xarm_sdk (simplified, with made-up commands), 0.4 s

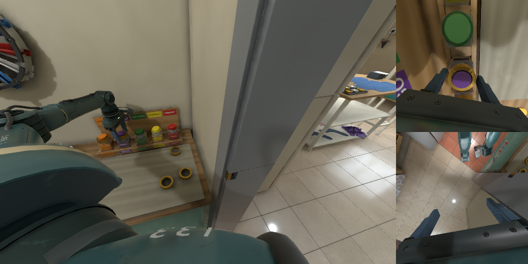R 348 -229 1291, 0 0 -100, 0 100 0, 110. L 380 656 922, -1 0 -100, -90 -43 1, 68. Base. Head 29 40. Camera 104 40 1391, 67 36 -64, 48 -88 0
right.set_servo_cartesian([348.4, -229.3, 1290.8, 180.0, 0.1, 179.9])
right.set_gripper_position(850)
left.set_servo_cartesian([379.6, 655.8, 921.9, 179.3, 0.5, -64.6])
left.set_gripper_position(525)
base.move(0.0, 0.0, 0.0)
head.move(28.5, 40.2)

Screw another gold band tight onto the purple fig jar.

left.set_servo_cartesian([380.2, 655.4, 921.4, 179.4, 1.1, -36.1])
